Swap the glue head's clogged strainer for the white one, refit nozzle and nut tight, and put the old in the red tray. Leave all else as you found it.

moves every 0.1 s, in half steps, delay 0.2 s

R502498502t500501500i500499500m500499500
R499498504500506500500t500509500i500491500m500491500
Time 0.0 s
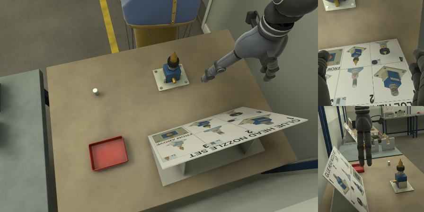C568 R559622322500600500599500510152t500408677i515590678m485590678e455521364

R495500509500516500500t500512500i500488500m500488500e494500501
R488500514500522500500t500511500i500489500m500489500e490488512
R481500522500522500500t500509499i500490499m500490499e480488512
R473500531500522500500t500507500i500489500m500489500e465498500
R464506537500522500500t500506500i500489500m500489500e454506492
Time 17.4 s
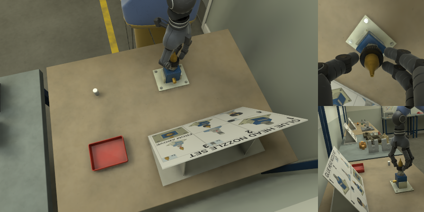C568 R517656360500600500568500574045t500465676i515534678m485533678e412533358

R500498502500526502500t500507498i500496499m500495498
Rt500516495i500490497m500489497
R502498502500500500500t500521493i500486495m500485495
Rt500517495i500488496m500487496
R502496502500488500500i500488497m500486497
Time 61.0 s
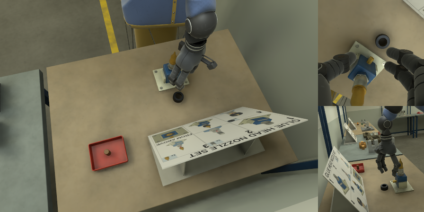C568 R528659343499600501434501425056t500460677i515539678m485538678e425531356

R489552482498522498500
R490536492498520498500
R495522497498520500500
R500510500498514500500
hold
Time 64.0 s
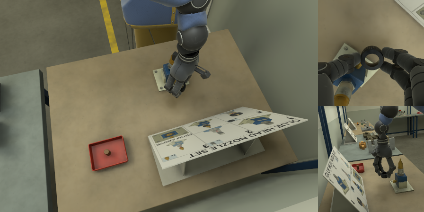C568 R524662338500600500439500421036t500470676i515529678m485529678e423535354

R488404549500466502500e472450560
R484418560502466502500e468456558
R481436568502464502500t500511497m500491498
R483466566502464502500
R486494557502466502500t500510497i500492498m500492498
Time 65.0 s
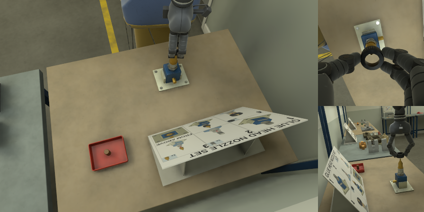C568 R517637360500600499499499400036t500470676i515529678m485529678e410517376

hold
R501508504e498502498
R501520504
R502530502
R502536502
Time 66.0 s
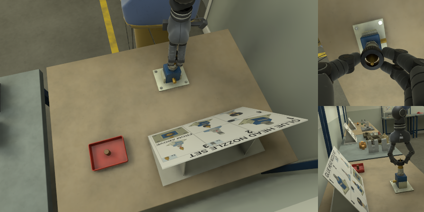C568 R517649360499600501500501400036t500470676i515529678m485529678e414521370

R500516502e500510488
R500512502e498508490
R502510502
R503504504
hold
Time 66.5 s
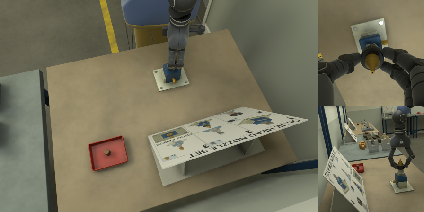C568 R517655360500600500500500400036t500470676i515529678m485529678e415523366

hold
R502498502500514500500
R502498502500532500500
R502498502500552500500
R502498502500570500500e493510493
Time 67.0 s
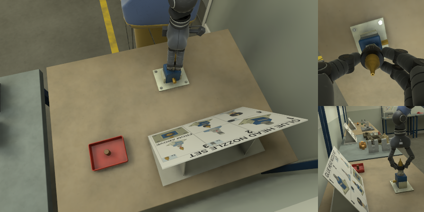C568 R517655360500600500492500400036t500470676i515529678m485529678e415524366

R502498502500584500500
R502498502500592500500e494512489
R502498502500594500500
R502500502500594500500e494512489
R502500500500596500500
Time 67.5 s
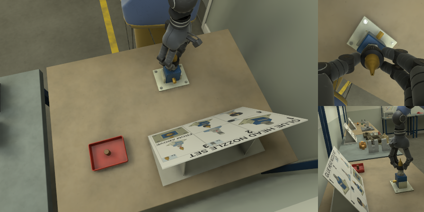C568 R517655360500600500428500431036t500470676i515529678m485529678e414526364

R502498502500596500500e494514489
R502498502500596500500
R500498502500594500500e494514491
R500498502502594500500
R500500502502596500500e492514491
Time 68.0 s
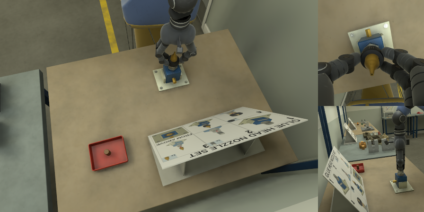C568 R517655360500600500400500504036t500470676i515529678m485529678e413529361

R500500500500596500500
R500498502500594502500
R500498502500594500500e494512491
R500500502500596500500
R500498502500596500500e495512493
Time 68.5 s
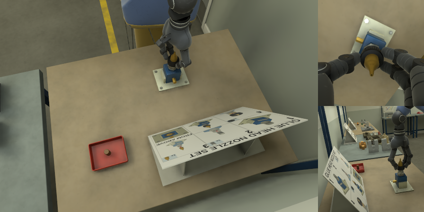C568 R517656360500600500448500585036t500470676i515529678m485529678e412532358

R500498502502596500500
R500498502500596500500e495512493
R500498502500594500500
R501498504500594500500e497510492
R501500504502594500500
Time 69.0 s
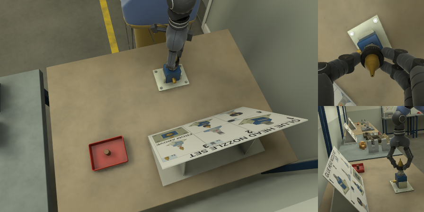C568 R517656359500600500534500594036t500470676i515529678m485529678e411535357

R501500504502596500500e495512493
R501498504500596500500
R501498504500594502500
R501498504502594500500e497514492
R503498504500596500500
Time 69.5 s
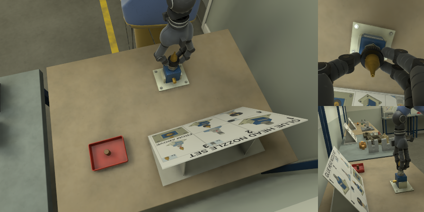C568 R516656360500600499595500532036t500470676i515529678m485529678e411537355

R503498504500596500500t500508497i500493498m500493498e497512492
R503498504500592500500t500508498m500494499
R503498504500588500500i500494498e495512493
R503500504500570500500t500504499i500497499m500497499
R503500504500548500500t500501500i500501500m500500499
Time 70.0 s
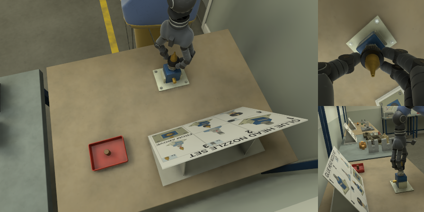C568 R517656360500600500585500447036t500470676i515529678m485529678e411540353

R500498502500520500500t500498500i500502500m500502500
R500498502500492500500t500497500i500503500m500503500
R502498502500462500500t500496500i500504500m500504500e496496503
R502498502500436500500t500495500i500505500m500505500
R502498502500420500500e497494507
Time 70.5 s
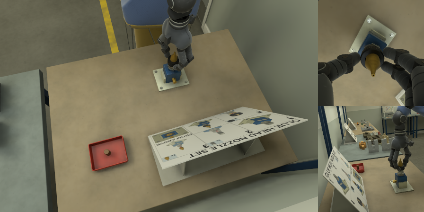C568 R516656360500600500569500427041t500468676i515531678m485531678e411541352

R500500500500412500500
R500498500498406500500e495494507
R502498502498406500500t500499500
R502498502500406500500e499492506
R502498502500406500500
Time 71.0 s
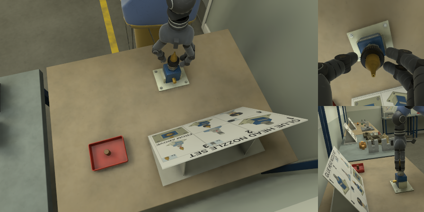C568 R516656360500600500600500502050t500463676i515536678m485536678e411539354

R502496502498406500500
R502498502498406500500e499492506
R504498501500406500500
R504498501500406500500e499494506
R502498502498406500500
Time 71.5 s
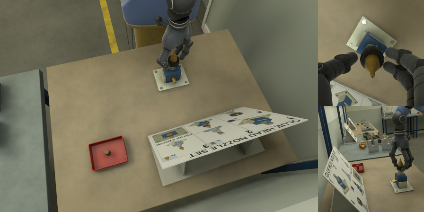C568 R517656360500600500562500579051t500463676i515536678m485536678e411536355

R502498502498406500500e499492508
R502498502500408500500
R504496501500408500500e499492506
R503496504498406500500
R503498504498406500500e499492508
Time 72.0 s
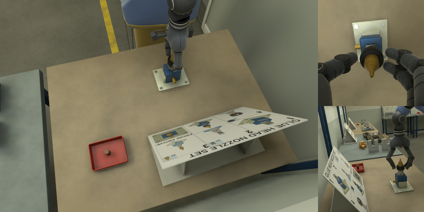C568 R517656360500600500487500599051t500463676i515536678m485536678e412534357

R503500504500406500500
R503498504500406500500e499492506
R503496504498406500500t500501500i500499500m500499500
R503496504498406500500t500502500i500498500m500498500e499490508
R503498504500406500500t500500501i500499500m500500501
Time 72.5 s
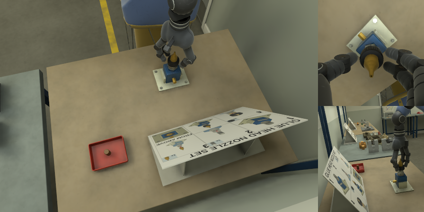C568 R517656360500600501415500553051t500463676i515536678m485536678e413531359

R503498504500406500500t500503500i500497500m500498500e499494506
R501498504500406500500t500509498i500493499m500493499
R501498504500414500500t500505500i500495500m500495500e499492508
R503498504500424500500t500504500i500496500m500495500
R503498504498446500500t500502500m500499500
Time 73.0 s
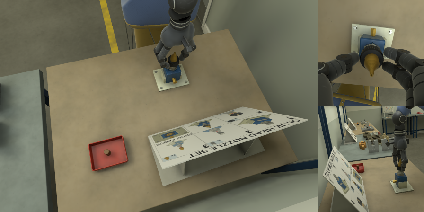C568 R517656360500600501408500460041t500468676i515532678m485532678e414528362

R500498502500476500500t500511497i500492498m500492498
R500498502500494500500t500519494i500485496m500486496
Rt500517494i500487496m500488496
Rt500513496i500490498m500491498
R502498502500516500500t500510497i500492498m500493498
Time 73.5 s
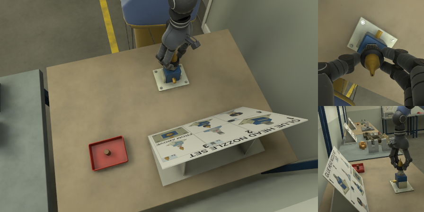C568 R517656360500600500426500433035t500471676i515529678m485528677e414527363

R502498502500542500500t500508498i500494499m500494499e495504497
R502498502500566500500t500507498m500495499
R502498502500584500500t500508498
R502498500500592500500t500509497i500493498m500493498e492514489
R502498500500594500500t500510497i500492498
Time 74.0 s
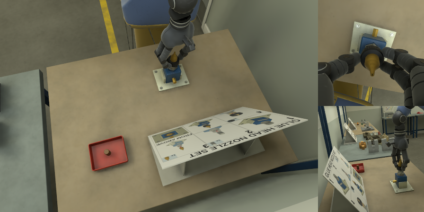C568 R517656360500600500407500464036t500470676i515529678m485529678e414528362

R500498502500594500500i500493498e492512491
R500498500500594500500
R500498500500594500500e494512491
R500498502500594500500
R500498502500594500500e492512491
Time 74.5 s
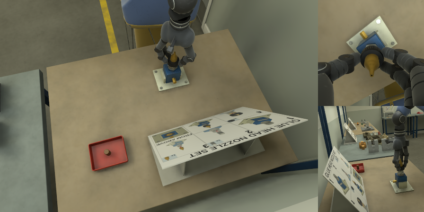C568 R517656360500600500409500541036t500470676i515529678m485529677e413531360

R500498502502594500500
R500498502502594500500e493512493
R500498502500594500500
R498498502500594502500
R498498502500594500500e493512493
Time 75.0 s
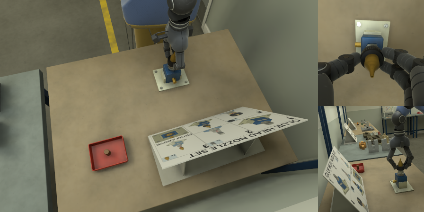C568 R517656359501600500483500598036t500470676i515529678m485529678e412534357

R501498504500594500500
R501498504500594500500e495512493
R501498504502594500500
R501498504502594500500e495512493
R501498504500594500500
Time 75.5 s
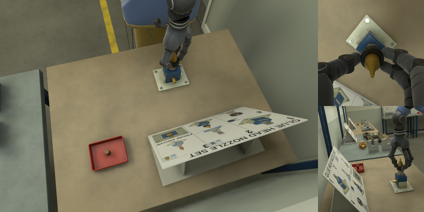C568 R517656360500600499565500576036t500470676i515529678m485529677e411536356

R501498506500594500500
R501498504502594500500e495512493
R503498504502594500500
R503498506500594500500t500510497i500491498m500492498
R503498504500592500500e497512492
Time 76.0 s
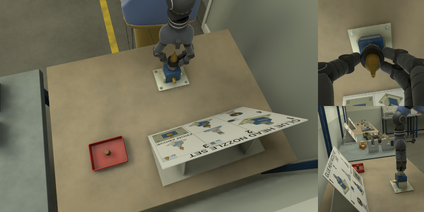C568 R516656360500600500600500497036t500471676i515529678m485529678e411539354

R503498504500586500500
R503498504500572500500t500506499i500495499m500496499
R503498504500550500500t500501500i500499500m500499500e495508497
R502498502500522500500t500499500i500502500m500501500
R502498502500494500500t500497500i500503500m500503500
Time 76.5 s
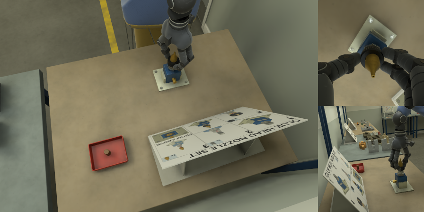C568 R517656360500600500570500429036t500470676i515529678m485529678e411541352

R502498502500468500500t500496500i500504500m500504500
R500498502500442500500t500495500i500505500m500505500e497496505
R500498502500424500500t500496500m500504500
R502498502500412500500t500497500e497494505
R502498502500408500500
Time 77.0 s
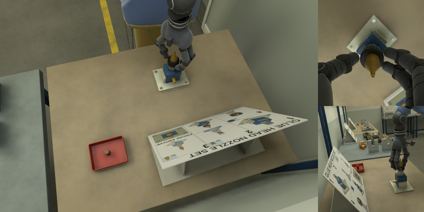C568 R516656360500600500586500449046t500465676i515534678m485534678e411541352

R502498500498406500500m500501500e497494507
R502498500498406500500
R502498502498406500500e497492507
R502498502500406500500
R502498502500406500500e497492507
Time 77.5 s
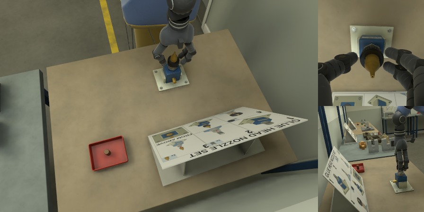C568 R517656360500600500594500533050t500463676i515536678m485536678e411538354

R502498502498406500500
R502496502498406500500
R502498502500406500500e499494506
R504498501500408500500
R505498503498406500500
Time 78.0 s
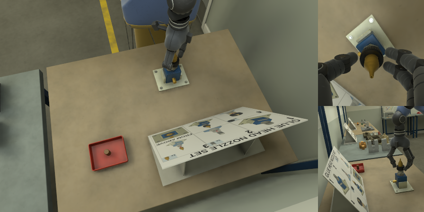C568 R517656360500600500534500594050t500463676i515536678m485536678e411536356

R502498502498406500500e499492508
R502498502500406500500
R503496504500406500500e499492508
R503498504500406500500
R503498504498406500500e499492506
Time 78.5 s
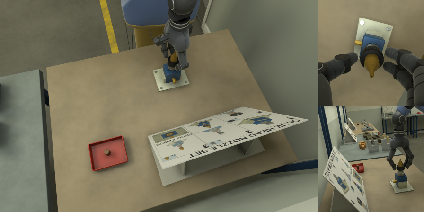C568 R517656360500600500449500586050t500463676i515536678m485536678e412533358

R503498504498406500500
R503498504500408500500t500501500i500499500m500499500e499490508
R503498504500406500500t500506499i500496499m500496499
R503498504500406500500t500502500i500498500m500499500
R501498504500406500500t500506499i500495499m500495499e497492509
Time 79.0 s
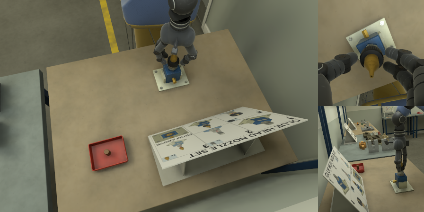C568 R517656360500600500403500524050t500463676i515536678m485536678e414530360

R501498504500410500500t500503501i500496501m500496501
R503496504498422498500t500504501
R503498504498442498500t500498501i500497501m500497501e497496505
R500498502500470500500t500505499i500496499m500497499
Rt500513496i500490497m500491497
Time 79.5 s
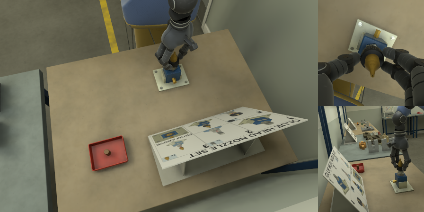C568 R517656360500600500421500439039t500469677i515531678m485531678e414528362

Rt500516494i500489496m500489496
Rt500512496i500491497m500492498
R502498502500510500500t500512497i500491498m500492498
R502496502500536500500t500511497
R502496502500562500500e495508495
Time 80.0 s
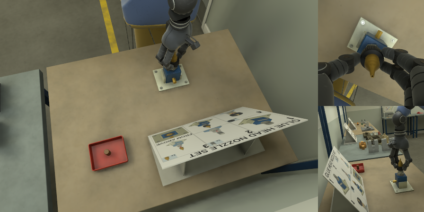C568 R517656360500600500426500433035t500470676i515529678m485528677e414527363

R502498502500580500500i500492498
R502498502500590500500t500510498m500493499
R502498500500594500500t500509498m500494499e494512491
R500498500500594500500i500493499
R500498502500594502500t500508498i500494499e494512491
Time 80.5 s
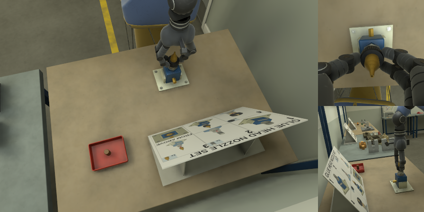C568 R517656360501600500400501494036t500470676i515529678m485529678e414530361

R500498500502594502500t500507498i500495499m500495499
R500498502500594500500m500496499e494512491
R500498502500594500500t500506498i500496499m500497499
R500498502500594500500e495510493
R500498502500594500500t500506498i500497499
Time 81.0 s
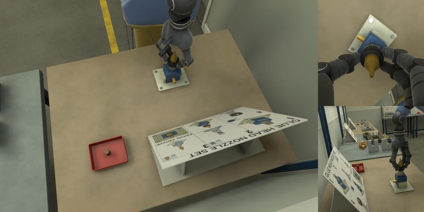C568 R517656360500600500426500567036t500470677i515529678m485529678e413532359

R500498502500594500500i500496499e495512493
R500498502502594500500t500508498i500495499m500496499
R500498502500594500500m500495499e494512491
R500498502500594502500t500509498i500494499
R501498504500594502500m500494499e497510492
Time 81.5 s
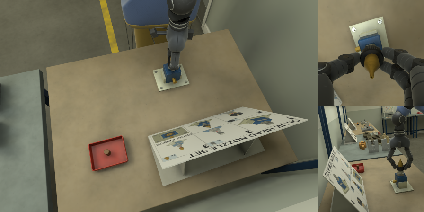C568 R517656360501600500505500600037t500470676i515529678m485529678e412535356

R501498504500594500500t500508498i500494498
R499498504500594500500t500507498m500495499e491512493
R501498504502594500500t500506499i500495499m500496499
R501498504502594500500t500505499e495510493
R501498504500594500500i500496499
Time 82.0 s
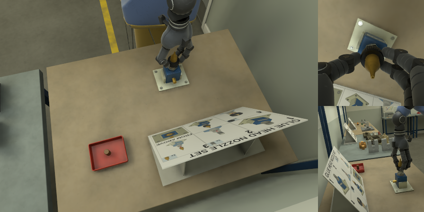C568 R517657360500600500581500559036t500470676i515529678m485529678e411537355

R503498506500594500500m500496499
R503500506500594500500t500504499e495514493
R503498504500592500500m500497499
R503498504500586500500i500496499e497510494
R503500504502576500500t500503499i500497499m500498499
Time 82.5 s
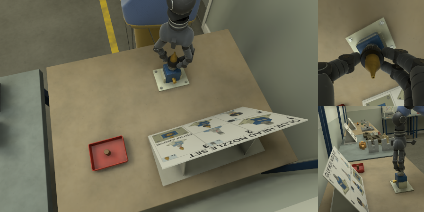C568 R516657360500600500597500475037t500470677i515529678m485529678e411540353

R503498504500556500500t500501500i500499500m500499500
R502498502500530500500t500499500i500501500m500501500
R502498502500500500500t500498500i500503500m500502500
R500498502500474500500t500496500i500504500m500504500e494496503
R500498502500446500500t500494500i500506500m500506500
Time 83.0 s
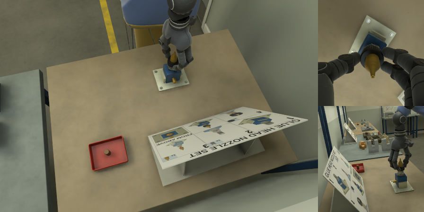C568 R517657360500600500566500425038t500469677i515530678m485530678e411542351

R502498502498426500500
R502498502498414500500m500503500e497494507
R502498502500408500500
R502498502500406500500e495492507
R502498500500406500500
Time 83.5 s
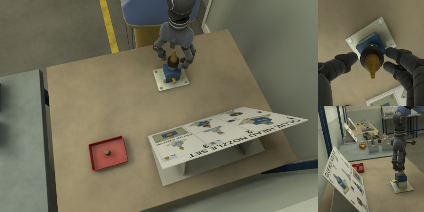C568 R516657360500600500597500477051t500463677i515536678m485536678e411540352

R502498502498406500500e497492507
R502498502498406500500
R502496502498406500500e497494507
R502498500500406500500
R502498502500406500500e499492508
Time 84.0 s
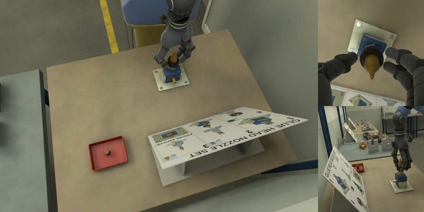C568 R517657360500600500579500561051t500462677i515536678m485536678e411538354

R502498502498408500500
R505496503498408500500
R504498501500406500500e501494506
R502498502500406500500
R503498504498406500500
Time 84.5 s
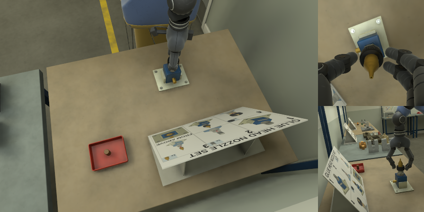C568 R517657360500600500512500599051t500462677i515536678m485536678e412535356

R503498504498406500500e501492506
R502498502500406500500
R503498504500406500500e499492508
R503498504500406500500
R503496504498406500500t500502500i500498500m500499500e499490508
